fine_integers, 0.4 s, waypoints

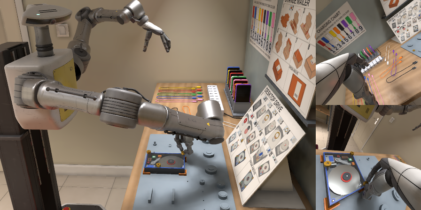R 604 -124 51, -3 3 -100, -62 79 4, 0, tips 18 39 123, 20 62 124, 7 48 69, -11 46 61. L 451 419 335, 0 0 -100, -100 0 0, 104, tips 9 10 133, 25 -112 135, 6 -113 135, -11 -113 131. Base. Camera 605 -1133 662, -9 92 -38, 100 9 -2
60437,-12360,5061,10201,-29532,-633,24,1763,3870,12307,1986,6217,12444,702,4812,6880,-1080,4643,6119,45139,41869,33542,-22214,22206,-56,10370,877,991,13309,2488,-11246,13484,647,-11255,13531,-1137,-11329,13127,0,0,0

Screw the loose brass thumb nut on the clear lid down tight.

60237,-12377,5061,18160,-25314,-515,285,1753,3643,12363,1993,6473,12461,703,4814,6993,-1081,4541,6220,45119,41861,33557,-22211,22211,-21,10370,877,989,13310,2492,-11247,13484,647,-11254,13532,-1140,-11330,13127,-3,-3,4
